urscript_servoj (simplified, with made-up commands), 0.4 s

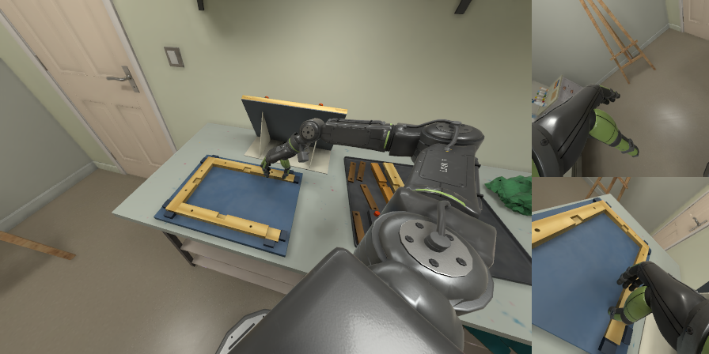R joints 87 84 -99 103 104 -45 -29, 441 -382 77, 0 -1 -100, 77 64 -1, 48, tips 15 15 124, 21 78 126, 4 78 126, -13 79 122, -28 80 109. L joints 35 114 9 113 99 -100 52, 298 448 421, 0 0 -100, -82 -57 0, 96, tips 15 12 123, 21 -106 124, 4 -106 125, -13 -107 122, -28 -104 102. Torso joints 381. Base. Head -38 45. Camera 84 -51 552, 55 -44 -71, -62 -78 0
right: servoj([1.5146, 1.4660, -1.7203, 1.7950, 1.8065, -0.7836, -0.5057])
right: rq_move(128)
right: set_thumb([0.015, 0.015, 0.124])
right: set_index([0.021, 0.078, 0.126])
right: set_middle([0.004, 0.078, 0.126])
right: set_ring([-0.013, 0.079, 0.122])
right: set_little([-0.028, 0.080, 0.109])
left: servoj([0.6127, 1.9865, 0.1642, 1.9727, 1.7195, -1.7462, 0.9119])
left: rq_move(0)
left: set_thumb([0.015, 0.012, 0.123])
left: set_index([0.021, -0.106, 0.124])
left: set_middle([0.004, -0.106, 0.125])
left: set_ring([-0.013, -0.107, 0.122])
left: set_little([-0.028, -0.104, 0.102])
set_torso([0.381])
set_base([0.000, 0.000, 0.0000])
set_head([-0.6698, 0.7859])

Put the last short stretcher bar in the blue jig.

right: servoj([1.5434, 1.6825, -1.7415, 1.7306, 2.0211, -0.9052, -0.8703])
left: servoj([0.5989, 1.9991, 0.1778, 1.9597, 1.7287, -1.7435, 0.9057])
set_torso([0.376])
